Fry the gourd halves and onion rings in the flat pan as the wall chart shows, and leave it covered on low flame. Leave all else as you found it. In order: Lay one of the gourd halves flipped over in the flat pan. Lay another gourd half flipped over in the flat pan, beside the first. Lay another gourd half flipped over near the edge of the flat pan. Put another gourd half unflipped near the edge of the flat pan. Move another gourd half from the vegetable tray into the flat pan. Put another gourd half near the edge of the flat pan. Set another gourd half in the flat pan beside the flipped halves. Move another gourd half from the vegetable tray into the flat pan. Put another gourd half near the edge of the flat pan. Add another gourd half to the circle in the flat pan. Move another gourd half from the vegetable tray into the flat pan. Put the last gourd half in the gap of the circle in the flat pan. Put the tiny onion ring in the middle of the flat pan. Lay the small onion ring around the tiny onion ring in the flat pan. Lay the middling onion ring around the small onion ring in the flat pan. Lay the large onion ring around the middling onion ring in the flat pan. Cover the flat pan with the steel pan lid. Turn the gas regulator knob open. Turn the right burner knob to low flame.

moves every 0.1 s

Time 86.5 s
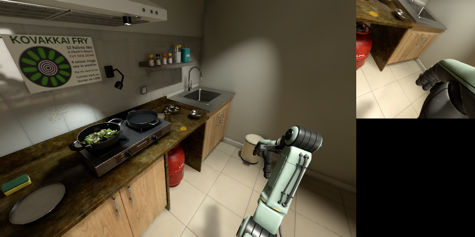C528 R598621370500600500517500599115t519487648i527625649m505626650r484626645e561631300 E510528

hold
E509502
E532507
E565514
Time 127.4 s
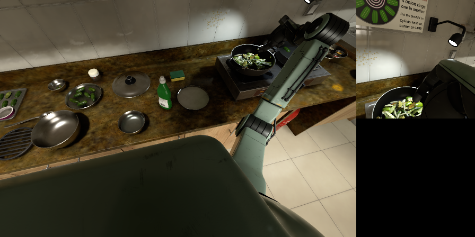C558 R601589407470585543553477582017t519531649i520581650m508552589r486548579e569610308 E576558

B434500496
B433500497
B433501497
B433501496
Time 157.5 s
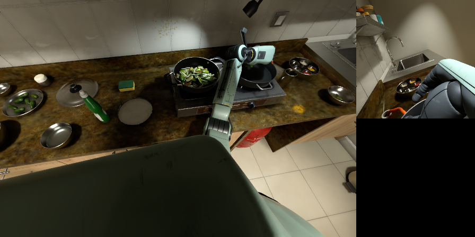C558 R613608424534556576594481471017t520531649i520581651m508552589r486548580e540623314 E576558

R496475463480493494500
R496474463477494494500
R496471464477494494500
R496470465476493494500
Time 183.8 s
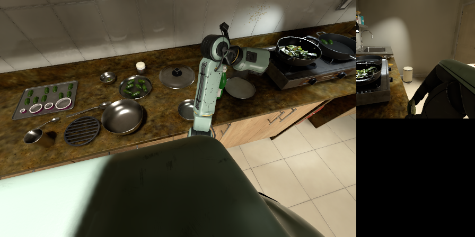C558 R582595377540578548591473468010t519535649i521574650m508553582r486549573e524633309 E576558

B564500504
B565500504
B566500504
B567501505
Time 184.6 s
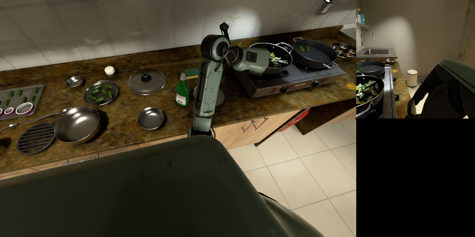C558 R582595377540578548591473468010t519535649i521574650m508553582r486549573e524633309 E576558

B568500505
B568500504
B568501505
B568501505
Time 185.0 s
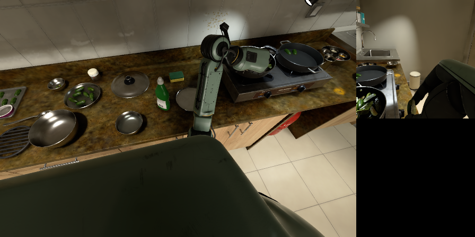C558 R582595377540578548591473468010t519535649i521574650m508553582r486549573e527633310 E576558

B567500503
B567500502
B567500504
B566500504
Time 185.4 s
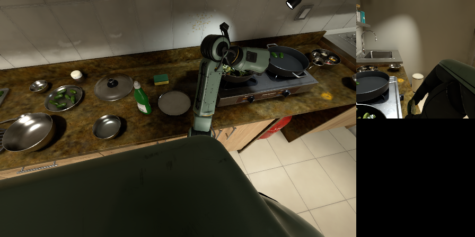C557 R582595377540578548591473468010t519535649i521574650m508553582r486549573e524633309 E576558

B565500504
B564501505
B563501505
B561500502
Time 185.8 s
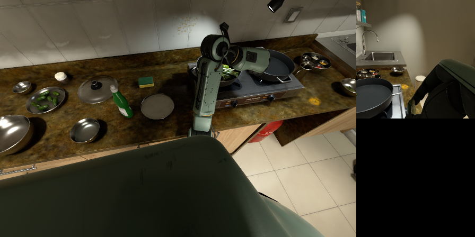C558 R582595377540578548591473468010t519535649i521574650m508553582r486549573e524633309 E576558

B560500501
B559500504
B558500504
B556500504
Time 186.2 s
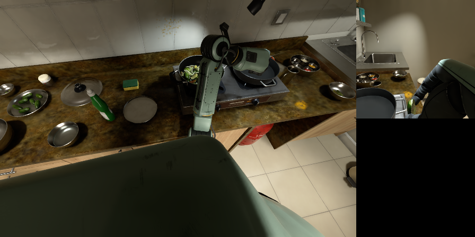C558 R582595377540578548591473468010t519535649i521574650m508553582r486549573e524633309 E576558

B554500504
B552500504
B551500503
B549500503
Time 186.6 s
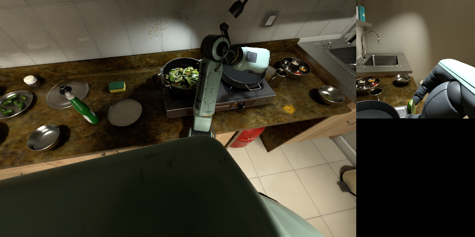C558 R582595377540578548591473468010t519535649i521574650m508553582r486549573e524633309 E576558

B546500503
B544500503
B542500503
B540500503
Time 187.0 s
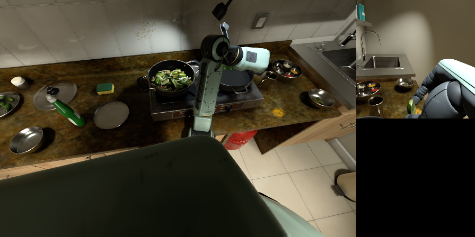C558 R582595377540578548591473468010t519535649i521574650m508553582r486549573e524633309 E576558

B537500503
B535500502
B533500502
B530500502
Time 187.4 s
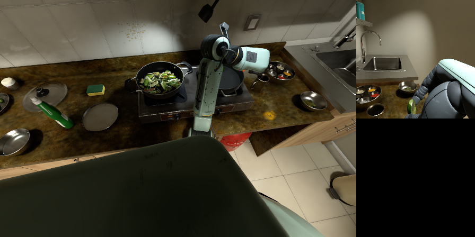C558 R582595377540578548591473468010t519535649i521574650m508553582r486549573e524633309 E576558

B527500502
B524500501
B522500501
B519500501
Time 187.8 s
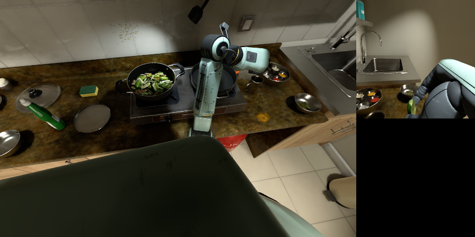C558 R582595377540578548591473468010t519535649i521574650m508553582r486549573e524633309 E576558

B517500501
B514500501
B511500501
B508500500
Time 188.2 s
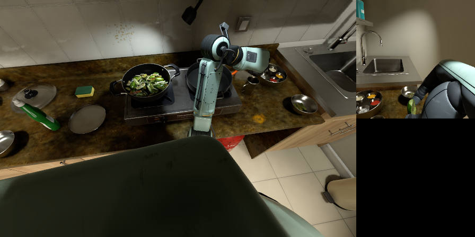C558 R582595377540578548591473468010t519535649i521574650m508553582r486549573e524633309 E576558

B505500500
hold
hold
hold
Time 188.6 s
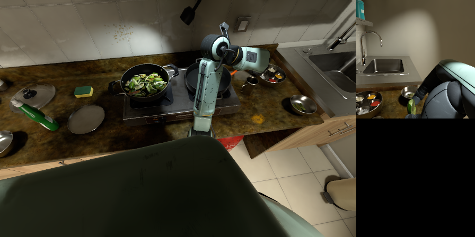C558 R582595377540578548591473468010t519535649i521574650m508553582r486549573e524633309 E576558

R491508514505505498500
R483517529510511497500
R478522537513513496500
R477522539514513496500
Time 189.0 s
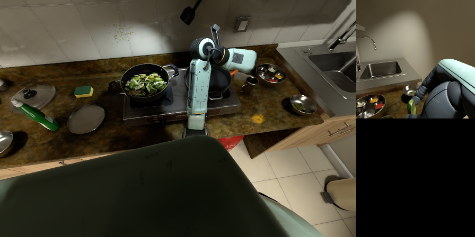C558 R576601388550570551585474453010t519535649i521574650m508553582r486549573e518633310 E576558

R478520535513513496500
R480516530512512496500
R481515528511510496500
R481514527510509497500
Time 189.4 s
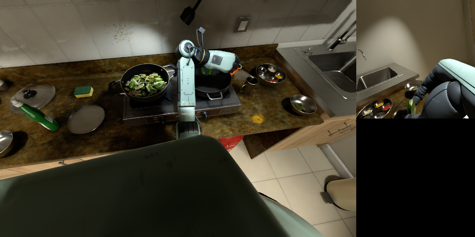C558 R569607401562558552574479436010t519535649i521574650m508553582r486549573e511627315 E576558

R482512523508509499500
R483511521507508501500t500506499m500500499r500500499
R485510520507507501500
R489516514506505505500
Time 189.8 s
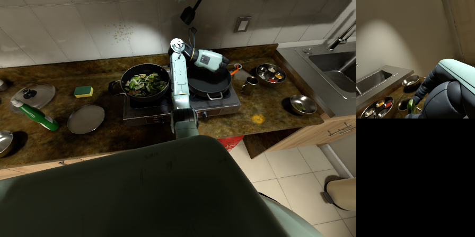C558 R561613412571550549563487423009t518535649i521574651m508553582r486549573e506615323 E576558

R495524506504502513500
R500526501502500514500
R502522500501499508500
R501517499500499503500t501504499
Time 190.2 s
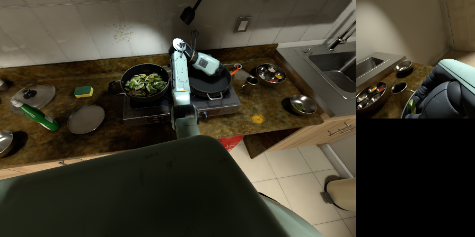C558 R559622414565557550562499421009t518535649i521574651m508553582r486549572e507614324 E576558

R499513500
R498508499500500501500
R496505496
R494504494
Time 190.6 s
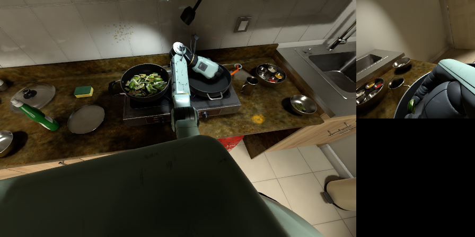C558 R558628413563559551562500422010t519535649i521574651m508553582r486549572e507616323 E576558

R494506495
R495506496
R496506497
R497505497
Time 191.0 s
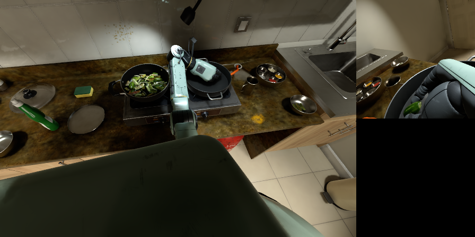C558 R556630411563559551562500422009t519535649i521574650m508553581r486549572e506618321 E576558

hold
hold
Rm500500501
Rt500502500i500498500
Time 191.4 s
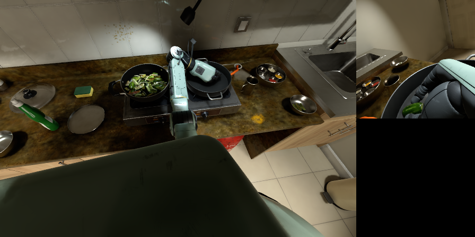C558 R555631411563559551562500422009t519535649i521574650m508553582r486549572e506619321 E576558

Rt500499500i500501500m500500499
Rm500500499
Rt500499500
Rt500499500i500501500
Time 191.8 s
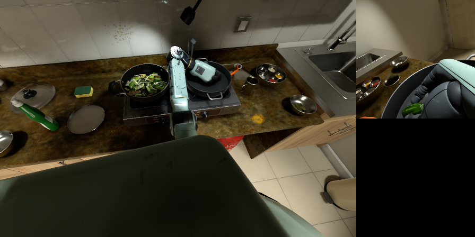C558 R555631410563559550562500422011t519534649i521575651m508553581r486549572e506619321 E576558

Rt500498500i499502500
Rt500495500i499506500m500500501r500500501
Rt500496500m500499504r500499504
Rm500500506r500499505
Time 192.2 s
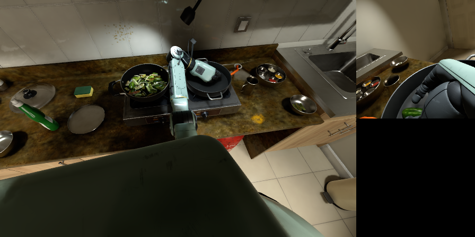C558 R555631411563559550562500422017t519530649i520580651m508552583r486549574e506619321 E576558

Rt501500500m500500506r500499505
Rm500500503r500500503
Rt501502500m499500502r500500502
R500495500
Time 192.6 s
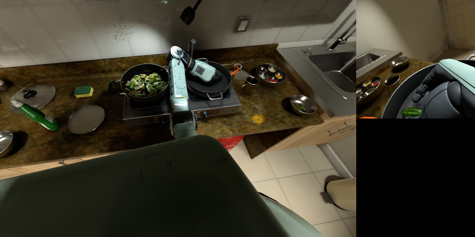C558 R555631411563559551562500422018t520530649i520581651m508552588r486548579e506619321 E576558

R500487500t500501500m500500501
R499476500498500496500
R499468500494500491500
R498457501491499485500
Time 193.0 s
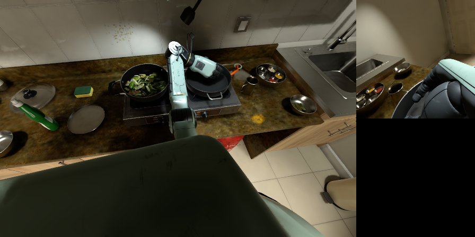C558 R555621410567557548562493422017t520531649i520581651m508552589r486548579e505616323 E576558

R498447502489499480500
R498458501491500483500
R499481500496500492500
hold
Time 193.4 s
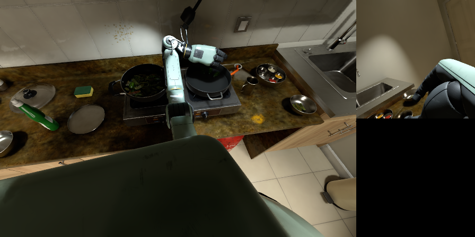C558 R555605411577547542559470425017t520531649i520581651m508552589r486548579e502612325 E576558

hold
hold
Rt500498500i500503500
Rt499488502i499514502
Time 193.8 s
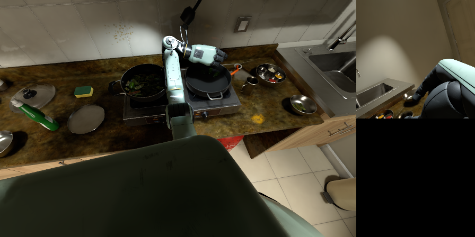C558 R555605411578547542559470425019t520530649i520583651m508552589r486548579e502612325 E576558

Rt500473502i499529501
Rt500465500i499535498
Rt501469497i501528496
Rt500481496
